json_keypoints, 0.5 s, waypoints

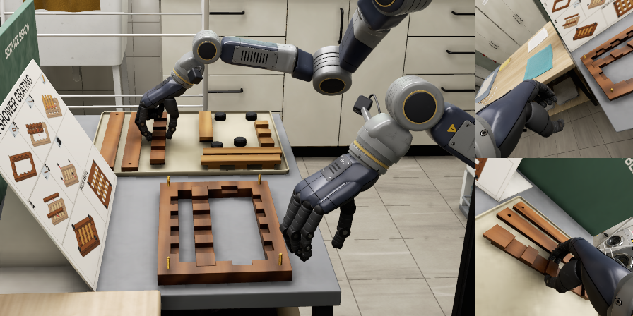R 556 -434 905, 0 -1 -100, 99 -15 0, 30, tips 15 24 124, 24 68 126, 6 68 126, -10 40 65, -22 39 59. L 417 307 1025, 0 0 -100, -100 0 0, 41, tips 15 -19 124, 21 -75 125, 4 -75 125, -12 -75 122, -27 -78 109. Base. Camera 733 1140 1545, -21 -89 -41, -98 22 2
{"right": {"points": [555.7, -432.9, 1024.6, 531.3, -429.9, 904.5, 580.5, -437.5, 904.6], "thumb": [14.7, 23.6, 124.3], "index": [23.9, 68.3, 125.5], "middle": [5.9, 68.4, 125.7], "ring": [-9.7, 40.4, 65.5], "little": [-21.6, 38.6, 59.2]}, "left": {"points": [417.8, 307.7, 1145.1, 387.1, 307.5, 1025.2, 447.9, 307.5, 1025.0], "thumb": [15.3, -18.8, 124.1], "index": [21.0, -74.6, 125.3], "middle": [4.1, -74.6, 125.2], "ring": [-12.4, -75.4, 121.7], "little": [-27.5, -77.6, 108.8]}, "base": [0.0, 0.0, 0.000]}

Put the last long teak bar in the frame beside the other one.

{"right": {"points": [555.9, -432.6, 1030.1, 539.5, -430.7, 910.1, 572.8, -435.9, 910.2], "thumb": [15.6, 30.8, 122.5], "index": [22.9, 65.3, 124.9], "middle": [5.9, 64.9, 124.0], "ring": [-9.7, 40.5, 61.0], "little": [-20.4, 39.8, 55.7]}, "left": {"points": [417.7, 307.6, 1145.1, 386.9, 307.4, 1025.2, 448.0, 307.4, 1025.1], "thumb": [15.4, -18.4, 124.2], "index": [20.9, -75.1, 125.4], "middle": [4.1, -74.6, 125.4], "ring": [-12.5, -75.2, 121.7], "little": [-27.4, -77.4, 108.8]}, "base": [-0.1, 0.0, 0.000]}
